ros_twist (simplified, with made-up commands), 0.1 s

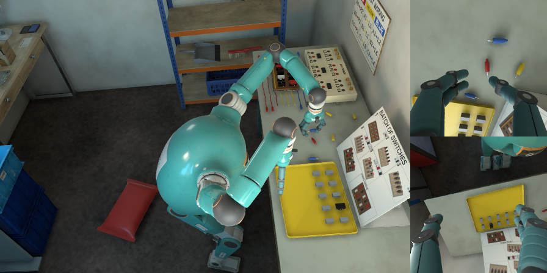R 320 -190 1153, 0 0 -100, 0 100 0, 126, tips 0 -75 146, 12 74 147, -12 74 147. L 455 245 908, -1 2 -100, 94 33 0, 36, tips 0 27 145, 12 -26 146, -12 -26 146. Base. Camera 300 -937 2188, -20 64 -74, 98 17 -12

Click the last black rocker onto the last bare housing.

right_twist: {linear: {x: 0.000, y: 0.000, z: 0.000}, angular: {x: 0.00, y: 0.00, z: 0.00}}
right_gripper: {position: 0.126}
right_thumb: {thumb_x: 0.000, thumb_y: 0.000, thumb_z: 0.000}
right_index: {index_x: 0.000, index_y: 0.000, index_z: 0.000}
right_middle: {middle_x: 0.000, middle_y: 0.000, middle_z: 0.000}
left_twist: {linear: {x: 0.088, y: -0.278, z: 0.003}, angular: {x: 0.05, y: -0.01, z: 1.08}}
left_gripper: {position: 0.036}
left_thumb: {thumb_x: 0.000, thumb_y: 0.000, thumb_z: 0.000}
left_index: {index_x: 0.000, index_y: 0.000, index_z: 0.000}
left_middle: {middle_x: 0.000, middle_y: 0.000, middle_z: 0.000}
cmd_vel: {linear: {x: 0.000, y: 0.000}, angular: {z: 0.00}}
